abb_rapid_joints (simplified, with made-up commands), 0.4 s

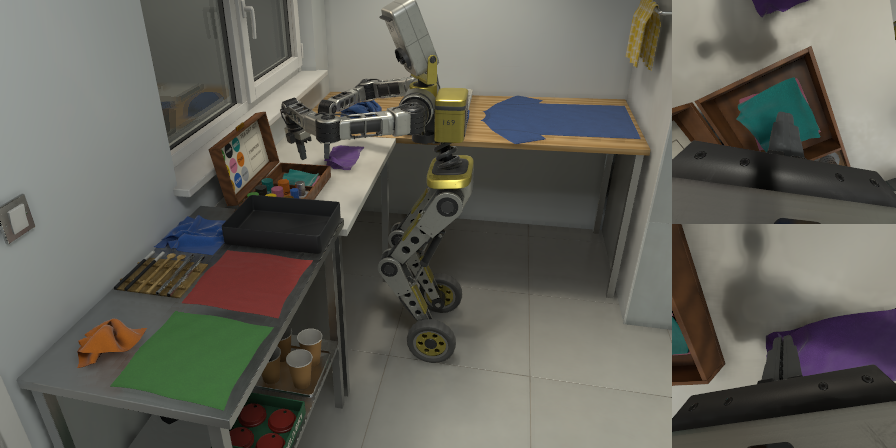R joints 78 23 -85 95 75 -89 64, 451 -51 46, 7 1 -100, 13 -99 0, 2. L joints 91 34 -90 83 100 -89 -79, 490 139 117, -10 -13 -99, -79 62 0, 0. Torso joints 357. Base. Camera -233 2149 959, 25 -84 -48, -96 -26 -5
T_ROB_R: MoveAbsJ [77.7,23.1,-85.0,95.2,74.9,-89.1,64.0], v10, fine, tool0;
T_ROB_R: g_MoveTo 1.8;
T_ROB_L: MoveAbsJ [91.4,33.8,-89.8,83.1,100.4,-89.2,-78.7], v10, fine, tool0;
T_ROB_L: g_MoveTo 0.0;
Set_torso [357.2];
Set_base [0.0,0.0,0.0];

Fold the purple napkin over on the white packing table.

T_ROB_R: MoveAbsJ [76.7,18.5,-86.5,85.3,77.0,-87.9,65.5], v100, fine, tool0;
Set_base [0.1,0.0,0.0];
